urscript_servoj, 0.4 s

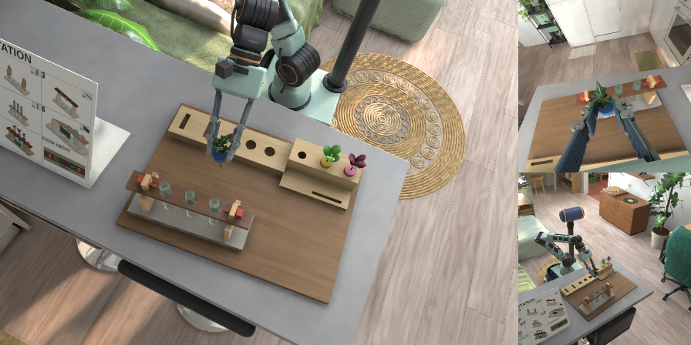R joints -71 -38 -48 105 -45 59 23, 503 -67 239, 71 4 -71, 6 -100 1, 30. Torso joints 177. Base. Camera 893 77 974, -45 -6 -89, -34 94 10
servoj([-1.2427, -0.6591, -0.8436, 1.8298, -0.7805, 1.0280, 0.4046])
rq_move(200)
set_torso([0.177])
set_base([0.000, 0.000, 0.0000])

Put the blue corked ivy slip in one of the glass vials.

servoj([-1.4676, -0.6683, -1.1476, 1.5966, -0.7845, 1.0281, 0.2037])
rq_move(205)
